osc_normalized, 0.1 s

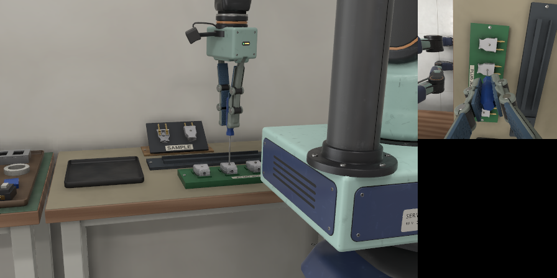R 419 113 986, 1 0 -100, 94 33 1, 16. Base. Camera -486 393 1179, 94 -24 -25, -25 -97 1

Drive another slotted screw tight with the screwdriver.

[0.003, 0.003, -0.003, -0.007, 0.000, -0.347, 1.00, 0.000, 0.000, 0.000]
